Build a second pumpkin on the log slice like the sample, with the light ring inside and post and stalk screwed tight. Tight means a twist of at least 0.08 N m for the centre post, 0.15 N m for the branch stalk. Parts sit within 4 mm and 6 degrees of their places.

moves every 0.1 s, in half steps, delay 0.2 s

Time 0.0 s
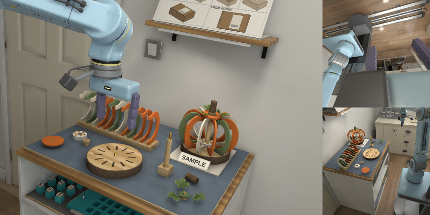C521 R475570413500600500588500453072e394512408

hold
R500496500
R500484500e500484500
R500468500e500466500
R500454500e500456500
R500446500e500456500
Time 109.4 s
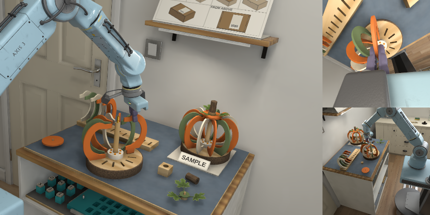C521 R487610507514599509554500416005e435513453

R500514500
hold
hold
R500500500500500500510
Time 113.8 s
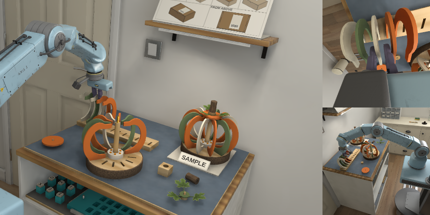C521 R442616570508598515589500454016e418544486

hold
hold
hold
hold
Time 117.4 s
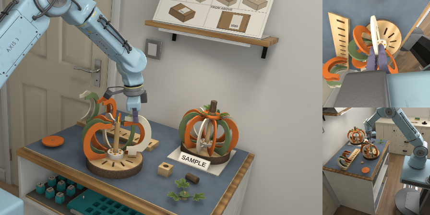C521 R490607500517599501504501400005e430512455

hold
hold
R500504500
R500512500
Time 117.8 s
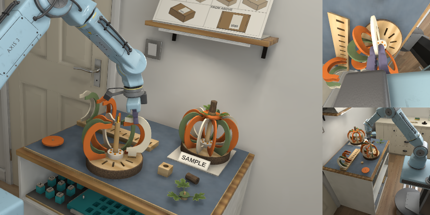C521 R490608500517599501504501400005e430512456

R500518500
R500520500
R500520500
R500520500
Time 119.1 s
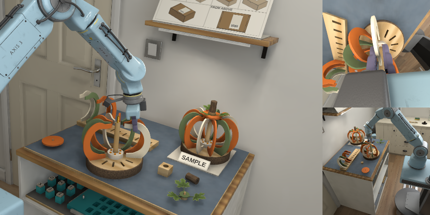C521 R490614500517599501504500400016e431515458

R502490501
R500470500
R498448504
R493450515500494500500
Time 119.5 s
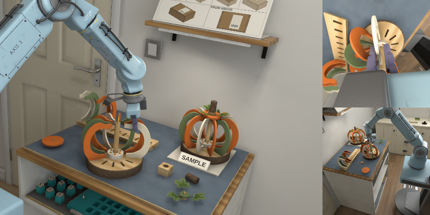C521 R490613500517599501504500400016e431515457

R486462531500486500500
R470484557500474500500
R455500580500462500500
R446508601500452500500
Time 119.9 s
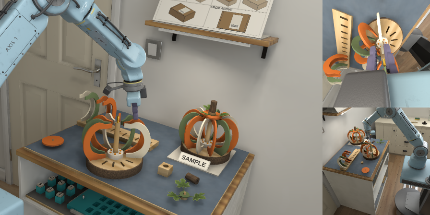C521 R489603503517599502509501400016e428511455

R442510608500448500500
R440508609500448500500
R437508614500446500500
R438508612500446500500
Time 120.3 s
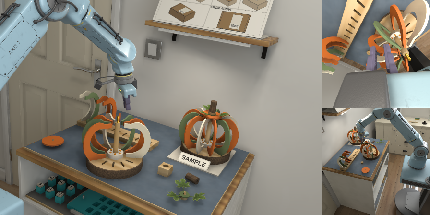C521 R477603523515599507542500409016e426516462

R439508611500446500500
R446508601500452500500
R451508588500460500500
R466508561502472501500
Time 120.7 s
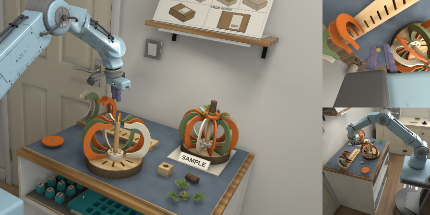C521 R464605548511599512574500433016e425527473

R479508537502482501500
R492506518502490501500
R497508507
hold
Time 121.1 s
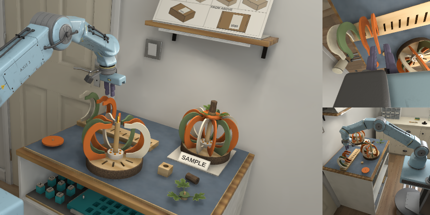C521 R456607562508599514588500452016e425537480

hold
hold
R501508498
R503518499
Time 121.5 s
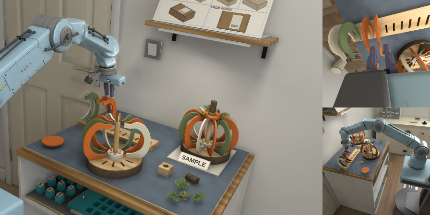C521 R455608563507599515589500454016e425538481

R503530499498500499500
R503536499
R503532499
R503522499
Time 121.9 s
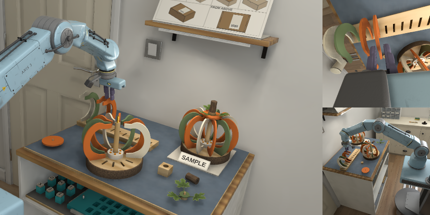C521 R456612563508599514589500454016e425539481

R501510498
hold
hold
R500500500501500498484
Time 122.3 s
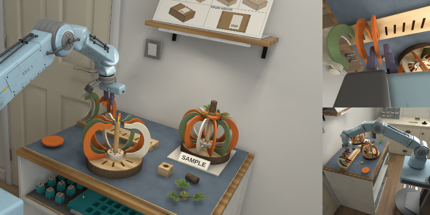C521 R456616563508599514589500454016e426541482

hold
R500500500500500500500
hold
hold
hold
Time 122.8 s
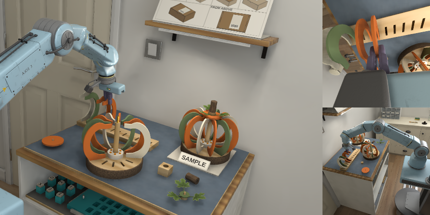C521 R456616563508599515589499454005e425541482

hold
hold
R500486500
R500466500
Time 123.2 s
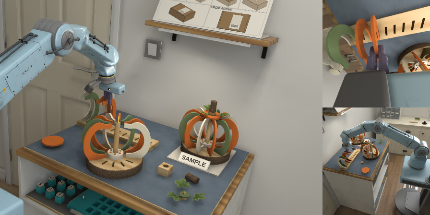C521 R456616562508599514589499454005e426541482

R500436500
R500412500
R500392500
R502380495500502500500
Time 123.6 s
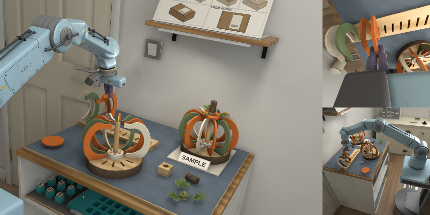C521 R456607562508599515589499454005e425538481

R511384476500514500500
R521398453500528500500
R537424423500544500500
R546454398500558500500
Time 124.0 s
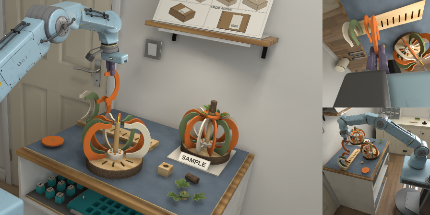C521 R458582559510599514585499447005e423531477

R550474389500564500500
R552480385498566499500
R553482383499566502500e498448437
R552482385499564502500
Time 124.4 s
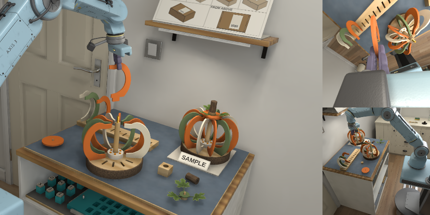C521 R468572537515598509554500416005e421515464

R554480386498564499500
R551484387498566499500
R550496391500564500500
R545516400500562500500
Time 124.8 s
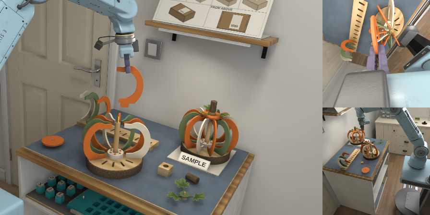C521 R479568512517599501508500400005e420505451

R532552429498550499500
R519588458498536499500
R508612482500524500500
R502614495500516500500
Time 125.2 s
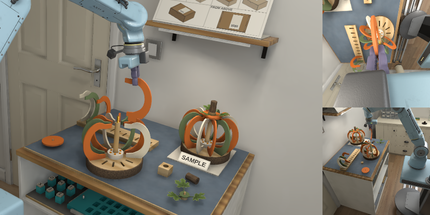C521 R488575493516599494467500406005e420502445

R498604499500512500500
R499584502500508500500
R498564499500504500500
R500544500500502500500
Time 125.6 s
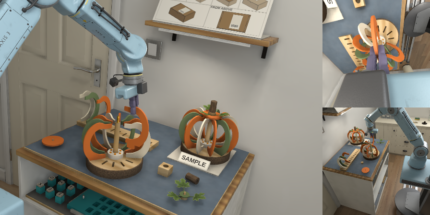C521 R489599492515598492455500411005e424507452

R500524500
R500510500
R500504500
R500502500
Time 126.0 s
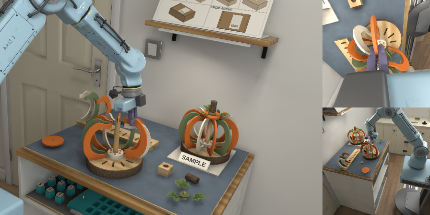C521 R489607492515598492454500411005e426511456

hold
hold
R500506500
R498514499
R498518499
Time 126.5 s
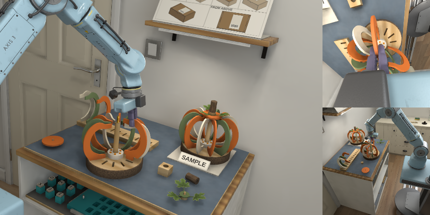C521 R489608492515598492454500411005e427512457

R500518500
R500520500
R500520500
R500512500
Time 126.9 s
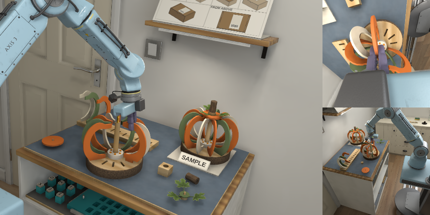C521 R488612492515598492454500411005e428513458

hold
hold
R500500500500500500510
hold
R501500503
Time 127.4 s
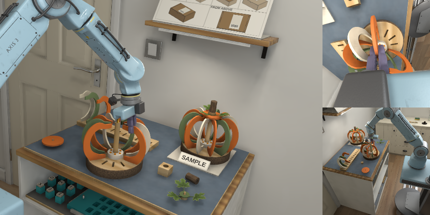C521 R488614492515598492454500411005e428514459

R501498503
R500492500
R500480500
R501460503
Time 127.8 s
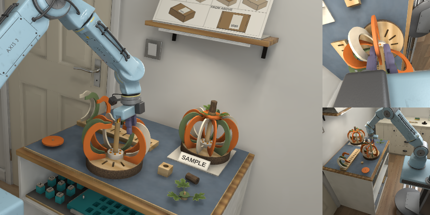C521 R488614492515598492454500411016e428514459

R499444506500498500500
R490450517500490500500
R476468538500480500500
R460484563500466500500
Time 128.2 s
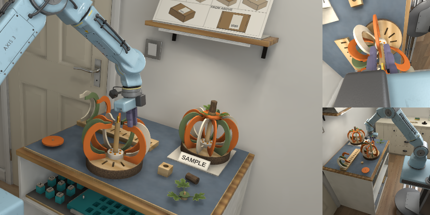C521 R488605493515598492455500411016e426511456

R447490583500454500500
R438492597500448500500
R432494605500444500500
R431498605500442500500
